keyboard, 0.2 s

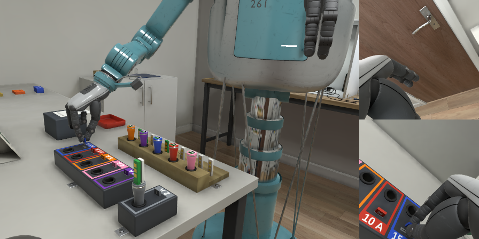R -235 243 648, -6 100 -4, -79 -7 -61, 0, tips 15 38 124, 17 52 125, 7 45 63. L 207 3 437, 0 100 0, 39 0 92, 96, tips 15 12 123, 21 -106 124, 4 -106 125. Base. Camera 313, 1 28 96, 100 -4 0

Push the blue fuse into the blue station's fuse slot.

R> f1
